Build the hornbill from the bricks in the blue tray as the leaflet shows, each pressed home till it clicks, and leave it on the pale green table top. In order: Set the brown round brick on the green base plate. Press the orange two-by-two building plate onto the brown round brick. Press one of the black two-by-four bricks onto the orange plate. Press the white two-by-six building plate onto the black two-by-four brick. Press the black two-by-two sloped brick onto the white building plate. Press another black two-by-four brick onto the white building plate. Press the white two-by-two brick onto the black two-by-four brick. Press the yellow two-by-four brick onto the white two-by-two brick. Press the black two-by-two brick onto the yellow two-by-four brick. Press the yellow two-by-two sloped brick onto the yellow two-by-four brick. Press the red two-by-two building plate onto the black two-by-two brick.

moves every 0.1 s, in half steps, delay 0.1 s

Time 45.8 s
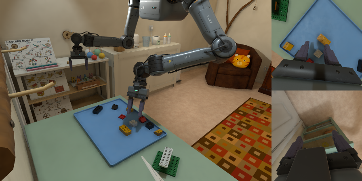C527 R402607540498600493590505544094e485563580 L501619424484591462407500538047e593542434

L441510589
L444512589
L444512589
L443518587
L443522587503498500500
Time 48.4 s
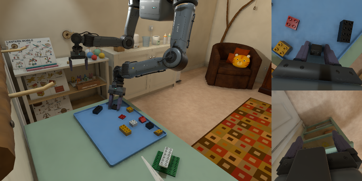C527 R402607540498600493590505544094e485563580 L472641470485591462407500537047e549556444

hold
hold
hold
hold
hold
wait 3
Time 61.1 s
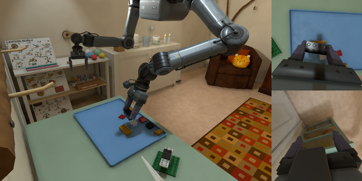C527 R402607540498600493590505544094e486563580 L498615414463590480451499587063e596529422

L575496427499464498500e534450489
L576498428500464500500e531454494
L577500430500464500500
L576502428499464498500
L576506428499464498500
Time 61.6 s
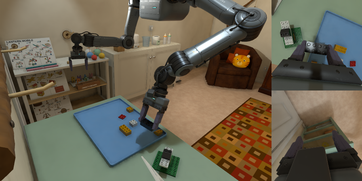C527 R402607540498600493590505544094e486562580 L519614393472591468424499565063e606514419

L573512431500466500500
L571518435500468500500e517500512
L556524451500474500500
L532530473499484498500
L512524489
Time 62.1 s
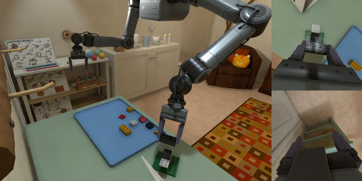C527 R402607540498600493590505544094e486563580 L537618377482591462409499541063e610511420

L502510496
L502502499
hold
hold
hold
L501508502498498507500
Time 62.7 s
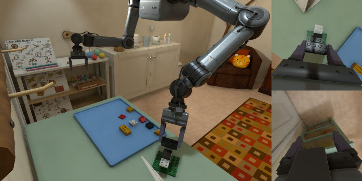C527 R402607540498600493590505544094e486563580 L537621376483591461408500540063e610513421

L503516500496498511500
L506518501494500512500
L503516500494500512500
L500512500495500514500
L499508498495500514500
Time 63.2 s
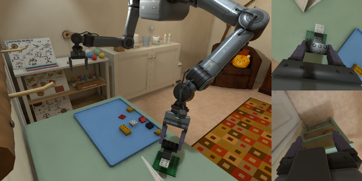C527 R402607540498600493590505544094e486563580 L538624376476587458408494539063e612515424

L502506499496500508500
L502504499496500505500
L496502498
L494502499
L494502499502500496500
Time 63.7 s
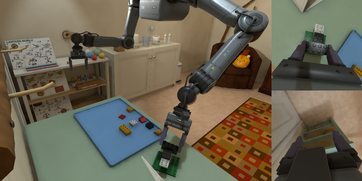C527 R402607540498600493590505544094e486563580 L538626375469584455409488539063e614517427

L497504500504500492500
L497508500508500481500
L497510500512500473500
L497514500510500480500
L498520501
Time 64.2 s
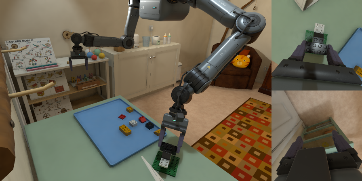C527 R402607540498600493590505544094e485563580 L537627375481589459408498539063e609518424

L501518504
hold
L502518506503500500500
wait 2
L500508503501500502510
L500502500500500500513
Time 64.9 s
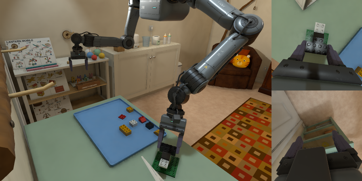C527 R402607540498600493590505544094e486563580 L536627375484591461408501539063e607519423

L500500500
hold
hold
L500496500
L498482504
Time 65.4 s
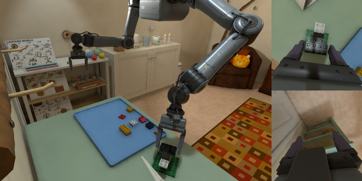C527 R402607540498600493590505544094e485563580 L536627375484591461408501539076e607519423

L493466510501502502500
L478458531501508502500
L463462558500516500470e506480495
L450472577502520499500e503496500
L444486589502522499500
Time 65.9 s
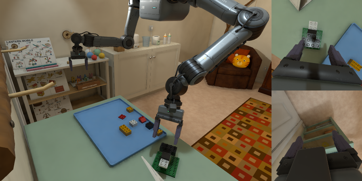C527 R402607540498600493590505544094e485563580 L532619382481591462411500545076e609513421

L441494591502524499500
L439502593503524500500
L441510591503524500500
L442514593502522499500
L443520590502522499500e479560528
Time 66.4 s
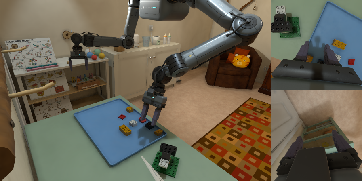C527 R402607540498600493590505544094e486562580 L516618407474591468423500563046e606521423

L443528587503522500500e476560531
L451540579502520499500e472554529
L459548566500518500500e469548526
L476544541
L490536517500504500500
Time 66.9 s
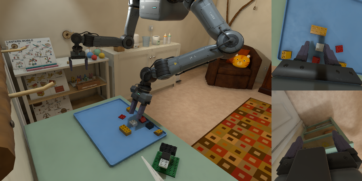C527 R402607540498600493590505544094e486562580 L502627430470592475437500577046e598536431

L498520504
hold
hold
hold
hold
L500512500
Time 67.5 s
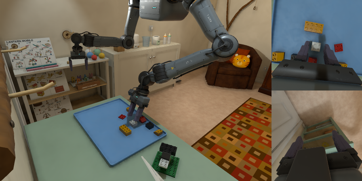C527 R402607540498600493590505544094e486563580 L501632432469592475438500578046e596539432

L500524500
L500530500
L500530500
L500524500
L501516502
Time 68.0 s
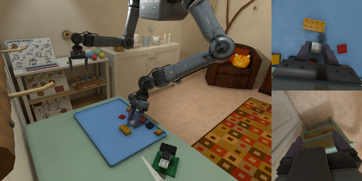C527 R402607540498600493590505544094e486563580 L501639432470592475438500578046e594541433

L500508500
hold
hold
L500500500501500502471
hold
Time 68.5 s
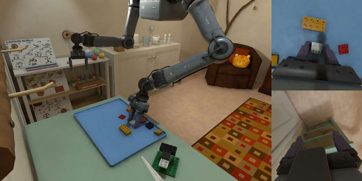C527 R402607540498600493590505544094e486563580 L501640432469592475438500578046e593542434

L502500499500500500500
hold
hold
hold
L500496500
L500478497
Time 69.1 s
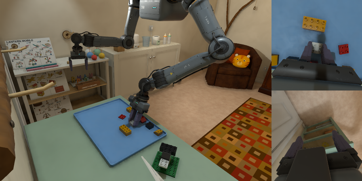C527 R402607540498600493590505544094e486563580 L501640432469592476438500578030e594542434

L506458491500498500500
L518440471500494500500e528468484
L531430452500488500500
L543436433500484500500
L549446421500480500500
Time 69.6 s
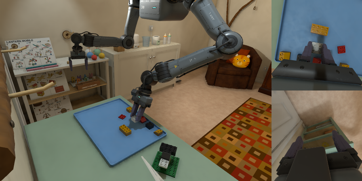C527 R402607540498600493590505544094e486562580 L505627426470592474434499575030e600534430

L553456413500478497500
L556466411500478497500e522444473
L557474410500478500500e522444479
L559480409500476500500e517446480
L559488406500476500500e511454484
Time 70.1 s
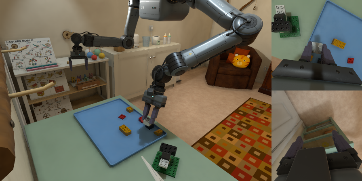C527 R402607540498600493590505544094e486563580 L519616402476592469420500560030e607517422

L558496407500478500500e507466490
L555506414499478498500
L548518424499480498500
L532526449500488500500
L515528476500494500500
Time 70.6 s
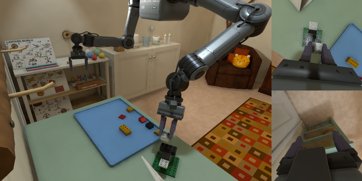C527 R402607540498600493590505544094e486563580 L535616378484592465409500542030e609510419

L505518494
hold
hold
L500502503489500496500
L499504506480500493500
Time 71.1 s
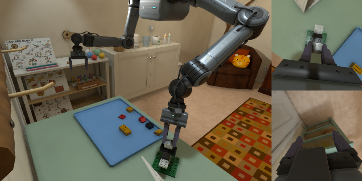C527 R402607540498600493590505544094e486563580 L537620375484592464408500539030e608513420

L498504507478500491500
L500502503481500492500
L500500497489500496500
L501500494
L504502495504500502500
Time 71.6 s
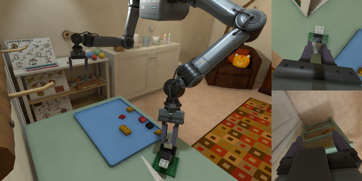C527 R402607540498600493590505544094e486563580 L536621375490586450409512538030e608515421

L502504499508500504500
L502508499519502508500
L502510499527500510500
L503514500519500506500
L500518503508500501500
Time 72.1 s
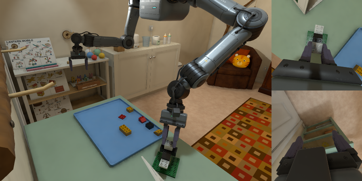C527 R402607540498600493590505544094e486562580 L537622374485591461408502540030e608514420

L501518504
hold
hold
L501508502502500499510
L500502500500500500514
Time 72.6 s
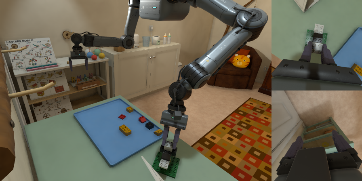C527 R402607540498600493590505544094e486562580 L537622374484592464408500540030e607514420

hold
L500500500
hold
L500496500
L497482502500498500500e506494501
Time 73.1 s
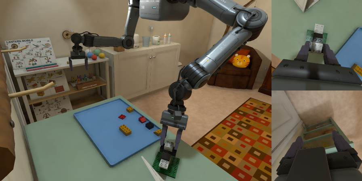C527 R402607540498600493590505544094e486563580 L537622374484592464408500540044e607514420

L492466506500496500500
L482464519500486500500
L466468531500476500500
L455478544502470499500
L451488549503466500500
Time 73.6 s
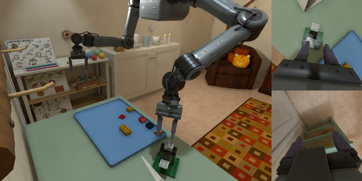C527 R402607540498600493590505544094e486563580 L531614379489592462404500527044e607514420

L449496548503464500500
L447500549502464499500
L447504549502464499500e426600545
L450508550502464499500e415600556
L452510546500468500500e412590563
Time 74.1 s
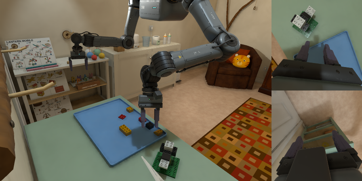C527 R402607540498600493590505544094e485563580 L517613393502593463400500493044e593537428

L454510539500472500500e413592590
L460514540502472499500e417588619
L457522550502468499500e427562607
L453526555502464499500e446534565
L453530550502464499500e459514528
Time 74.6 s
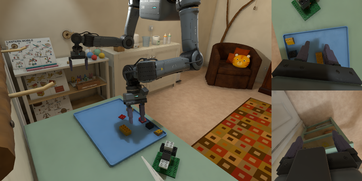C527 R402607540498600493590505544094e486562580 L504617406513593466407499464044e571560453

L453538548500466500500e462504503
L455550546500468500500e464498485
L463552538500474500500
L478546521500486500500
L493534508
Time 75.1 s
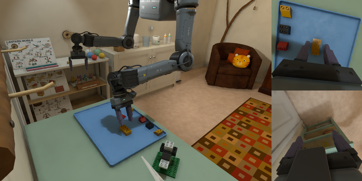C527 R402607540498600493590505544094e486562580 L493629418523593471421500439044e560561455

L500516500501498502500
hold
hold
hold
L500512503
L498522501
